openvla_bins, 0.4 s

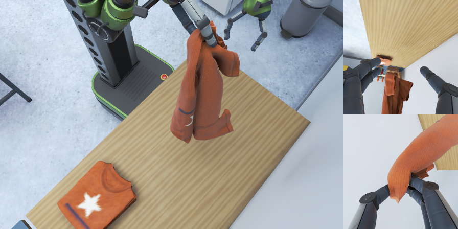R 69 -144 516, 60 72 35, -13 -35 93, 0, tips 0 -10 146, 12 6 146, -12 5 146. L 235 -250 925, -33 82 48, 88 44 -14, 80, tips 0 49 146, 12 -48 147, -12 -48 147. Base. Camera 1102, 1 -35 -94

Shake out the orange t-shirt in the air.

128 127 128 127 128 128 0 128 128 128 128 128 128 128 128 128 128 128 128 128 128 128 162 128 128 128 128 128 128 128 128 128 128 128 128
